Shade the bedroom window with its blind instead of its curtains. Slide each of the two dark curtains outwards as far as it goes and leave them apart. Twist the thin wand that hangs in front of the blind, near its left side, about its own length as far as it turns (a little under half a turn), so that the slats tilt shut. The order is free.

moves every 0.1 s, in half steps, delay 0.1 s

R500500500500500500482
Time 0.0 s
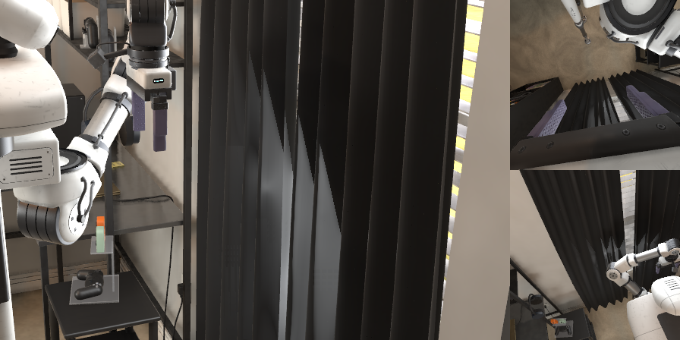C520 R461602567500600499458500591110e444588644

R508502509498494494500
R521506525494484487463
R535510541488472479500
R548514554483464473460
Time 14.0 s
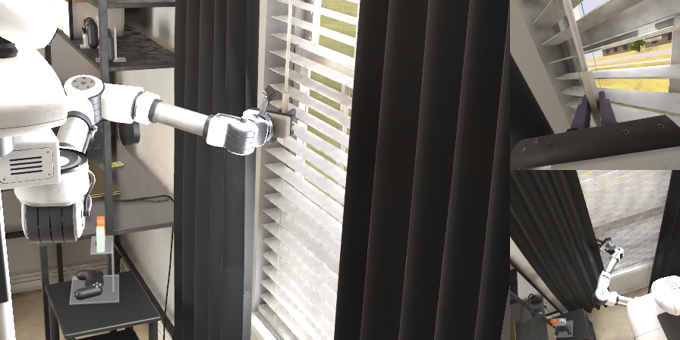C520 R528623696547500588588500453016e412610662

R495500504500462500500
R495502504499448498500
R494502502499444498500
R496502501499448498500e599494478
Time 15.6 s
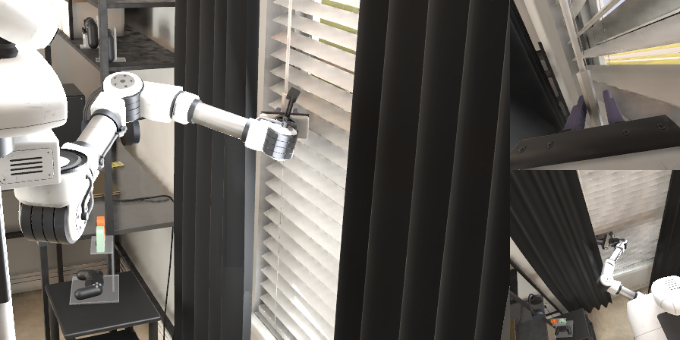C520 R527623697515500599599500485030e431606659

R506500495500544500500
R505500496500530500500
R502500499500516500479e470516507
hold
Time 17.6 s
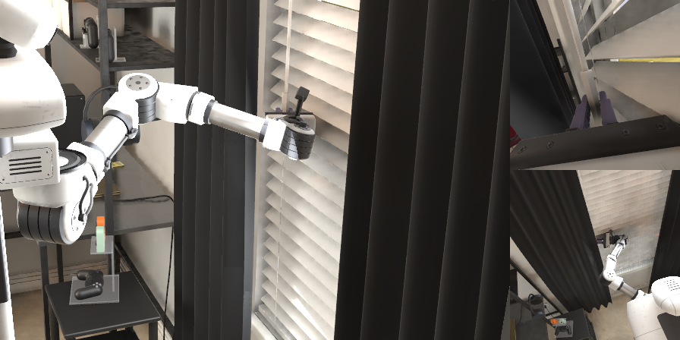C520 R524623697490500599599500510018e443606656

hold
hold
R502498499499502498500
R504498499499518498500
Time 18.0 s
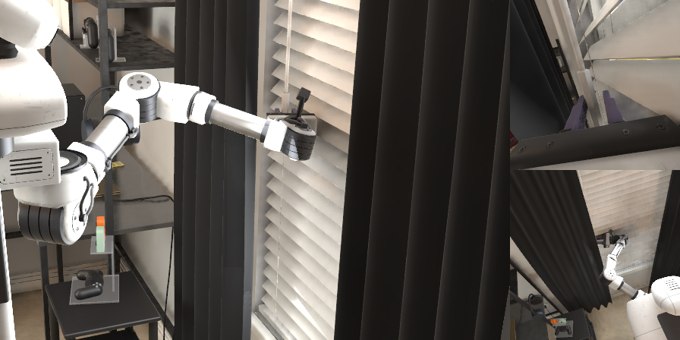C520 R525624697491500600600501509030e444606655

R506500501500536500500
R504498502502550499500
R506500501500558500500
R507502499500556500500e393516522
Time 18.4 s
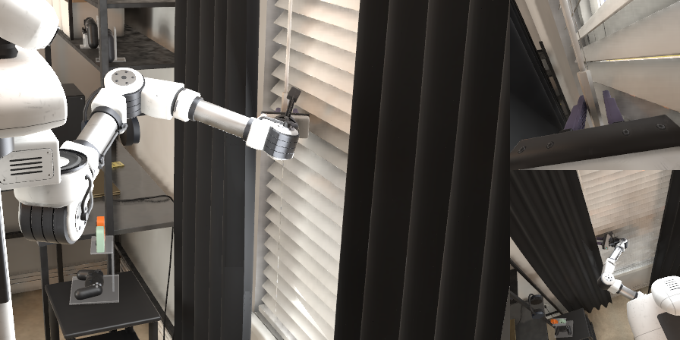C520 R526623697513500599599500487030e432604658

R506500498501546502500e407530520
R503500497500530500500
R503498497500516500479
R502500499500508500500
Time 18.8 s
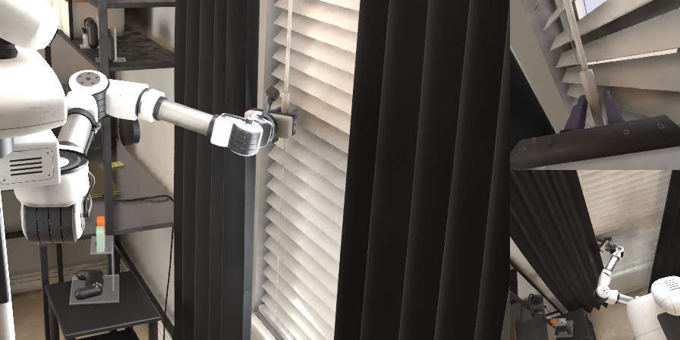C520 R527624696544500590590500456030e414607661

hold
hold
hold
hold
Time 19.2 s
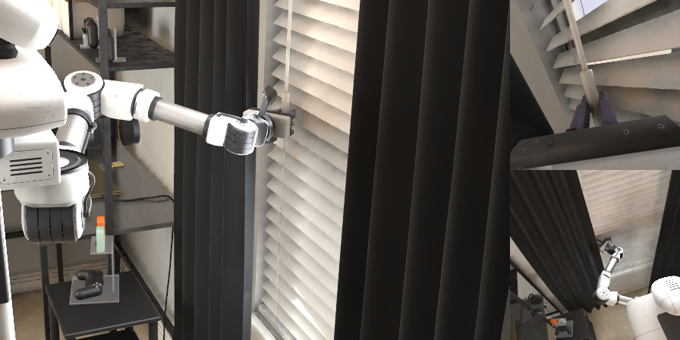C520 R528623696548500588588500452018e412607661

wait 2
R497500503500480500500
R495500504500460500500
R494500505500446500500
R495500504499442498500
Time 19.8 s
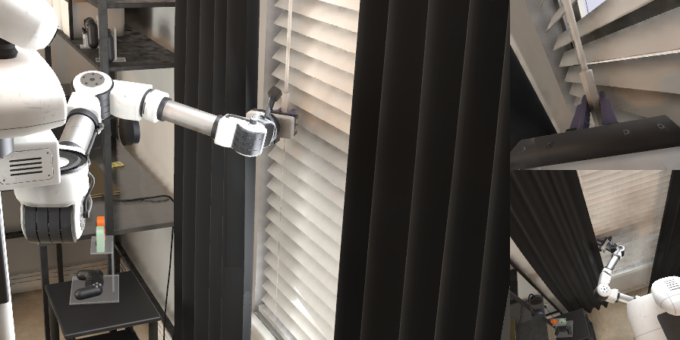C520 R527623696535500594594500465018e420607661

R496500501499444498500
R498502501499454498500e589496475
R503502500500470500500e558484475
R506500501502486499512
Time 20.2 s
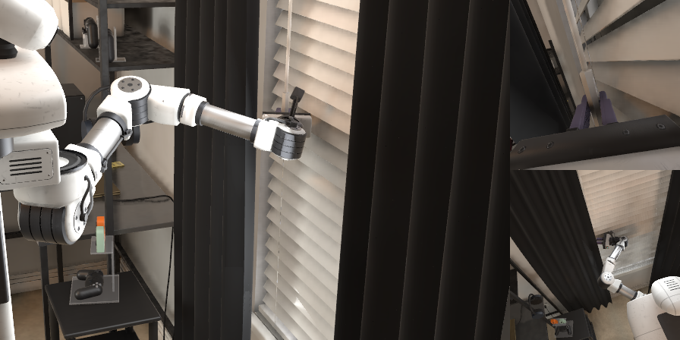C520 R525623697495500600600501505018e441608657

hold
hold
hold
R510500499
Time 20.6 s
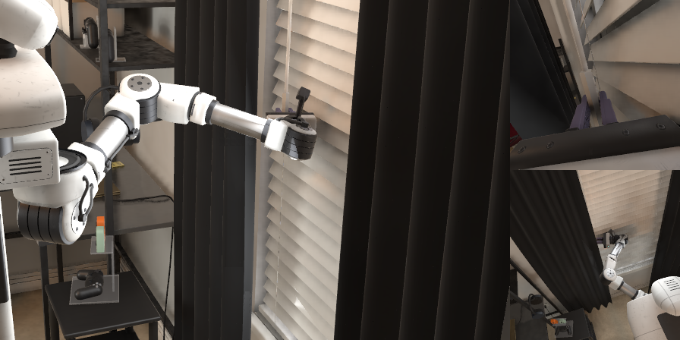C520 R524623697488500599599501512018e444607655

R503502500500500500500
R499500498500502500500
R501500502500518500500e468486506
R506498501500538500500
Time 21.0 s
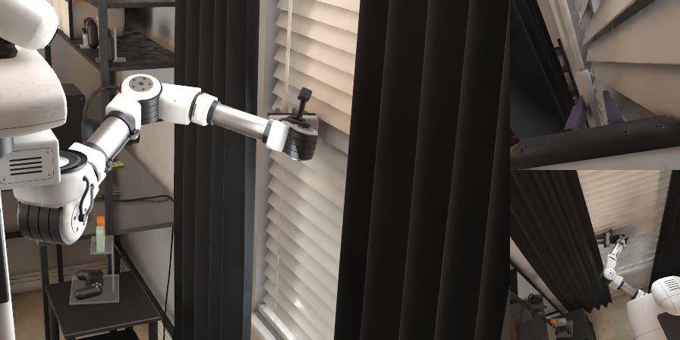C520 R525624697489500599599500511030e445607655

R506498501500554500500
R507500499500560500500
R507502499500556500500e390516521
R506500498500548500500e405530520
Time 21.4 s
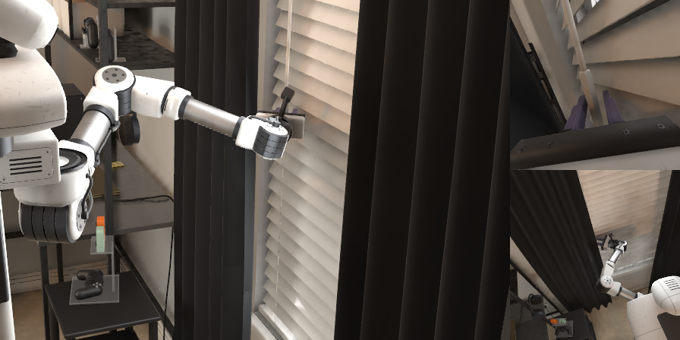C520 R527623697524500597597500476030e427603658

R503498497500532500500
R502498499500516500479
R502502499500506500500
hold
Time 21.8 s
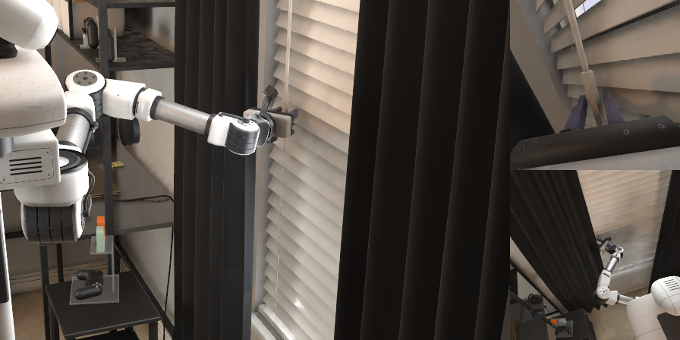C520 R527623696546500589589500454030e413607661

hold
hold
hold
R498500501500498500500
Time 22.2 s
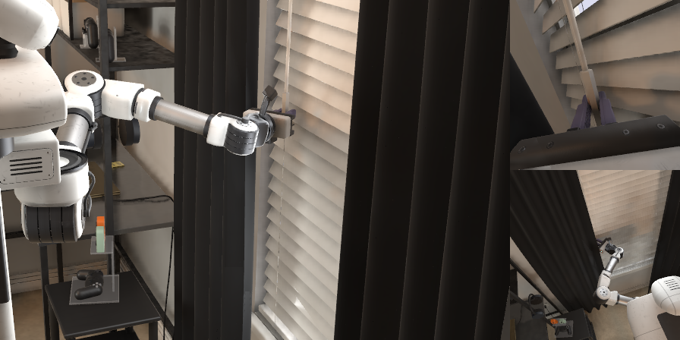C520 R528624696547500588588500453016e413607661

R497500503500482500500
R495500504500462500500
R495500504500446500500
R494500502500440500500
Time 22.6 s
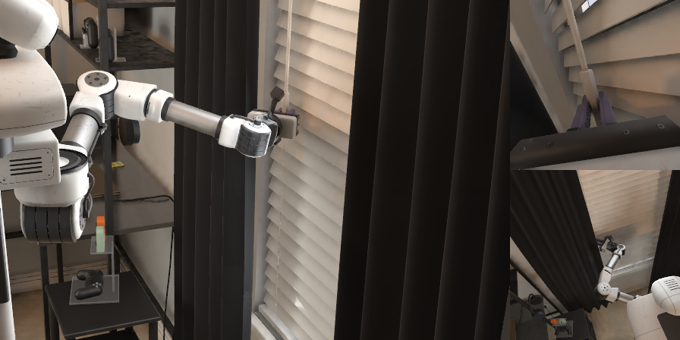C520 R527624697530500595595500470016e420607661

R496500501499444498500
R500500500499454498500e590498474
R503500497500470500500e559484474
R506500498500484500513
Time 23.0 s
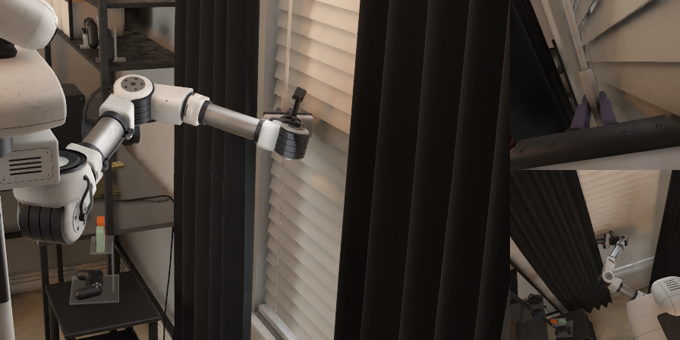C520 R524623697493500600600501507017e440608657

R507500496
R509500495499498498500
hold
hold
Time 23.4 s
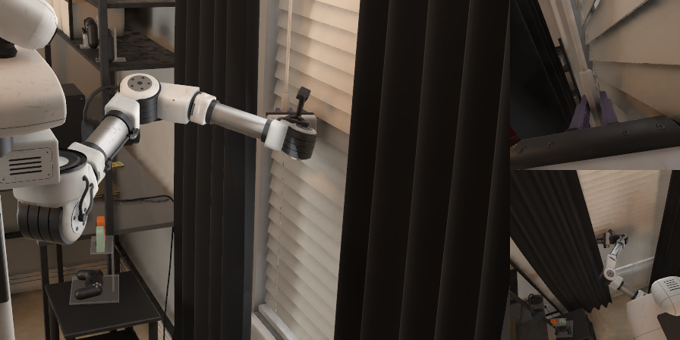C520 R525623697488500599599500512026e444607655

hold
R498500501502504499500
R503500503502520499500e468486506
R505500503501538502500
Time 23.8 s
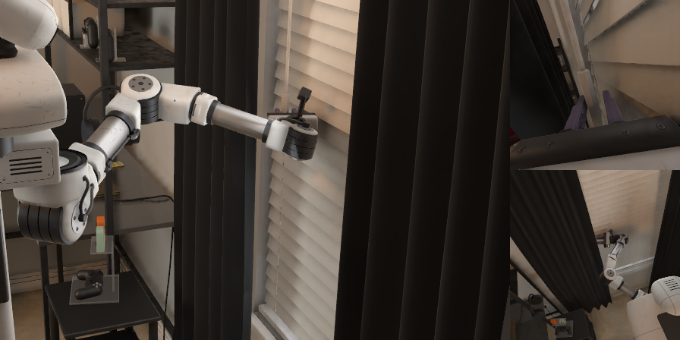C520 R526624697491500600600500509030e445607655

R506498501501552502500
R506500498500560500500
R509500498500558500500e389514523
R506500498500548500500e403530521
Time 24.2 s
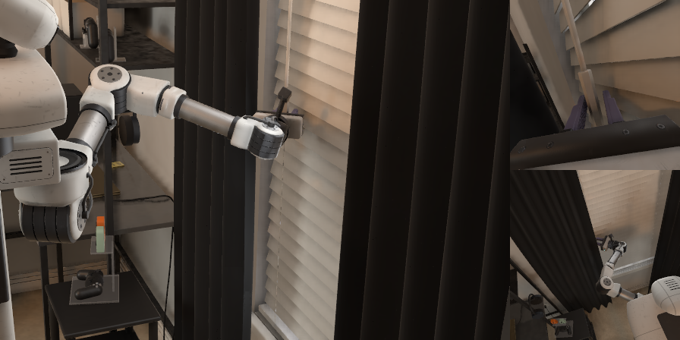C520 R527624697528500596596500472030e427603658

R504500499500532500500
R502498499500518500479
hold
hold
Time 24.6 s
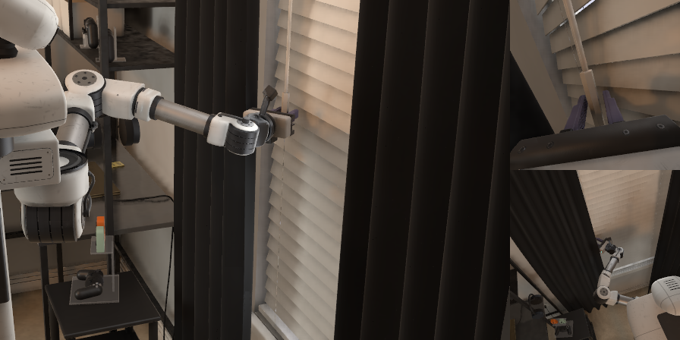C520 R528623696547500588588500453030e413607661

hold
hold
hold
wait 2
R497502503500484500500
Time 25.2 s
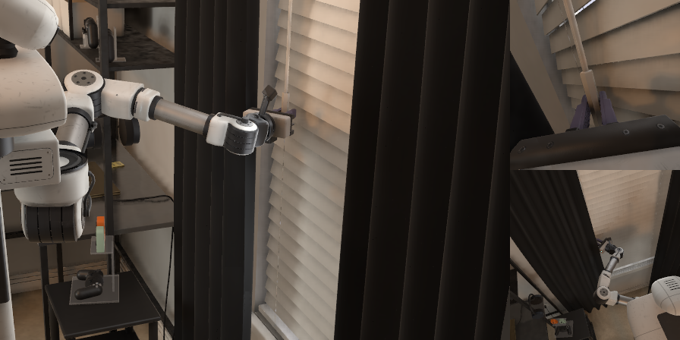C520 R528623696547500588588500453018e413607661

R495502504500468500500
R495502504499454498500
R495502504499446498500
R495502504499442498500
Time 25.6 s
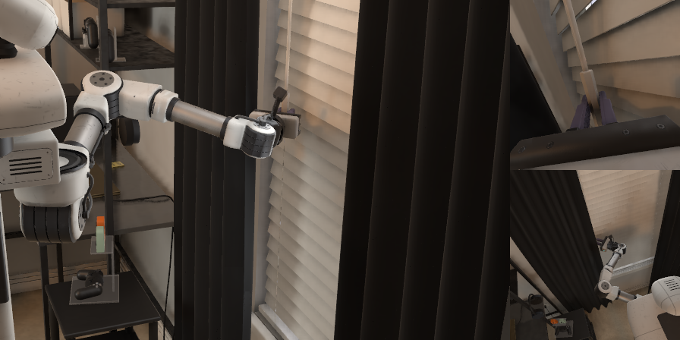C520 R526623696524499597597500476017e423607661

R497502503499444498500e604510478
R500504500499454498500e588496471
R503504497499464498500e569490471
R506504498499478498500e546490477
